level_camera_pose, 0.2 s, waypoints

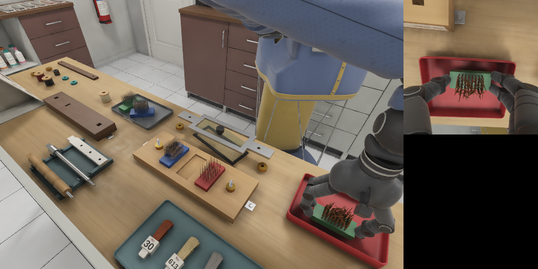R 298 476 253, -1 100 2, -81 -2 58, 83, tips 0 -54 176, 15 52 178, -15 52 178. Base. Camera 512, -1 66 75, 100 1 0
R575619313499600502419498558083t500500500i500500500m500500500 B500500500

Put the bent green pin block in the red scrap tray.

R575620313499600501419498558069t500535493i500471496m500471496
